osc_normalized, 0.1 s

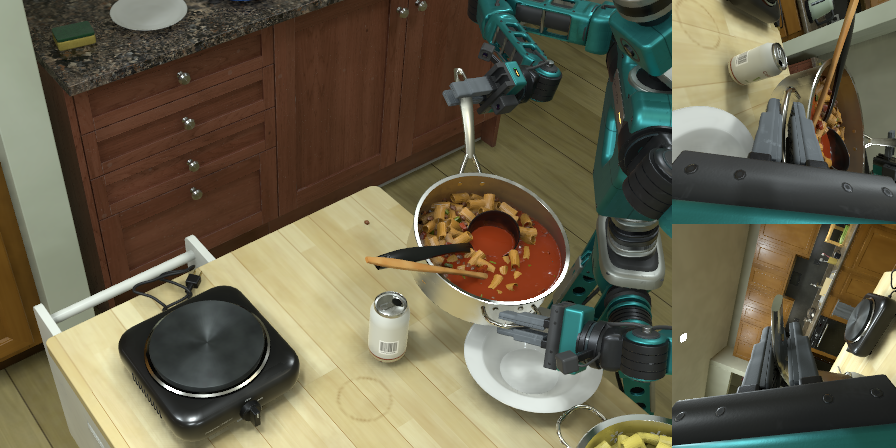R 389 72 329, 76 62 20, 43 -24 -87, 14. L 272 451 177, 87 -40 -28, 0 -58 81, 11. Camera 417 1428 1241, 9 -73 -67, -99 -15 2

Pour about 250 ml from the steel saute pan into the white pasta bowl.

[0.000, 0.000, 0.000, 0.000, 0.000, 0.000, 0.99, 0.000, 0.000, 0.000, 0.000, 0.000, 0.000, 1.00]
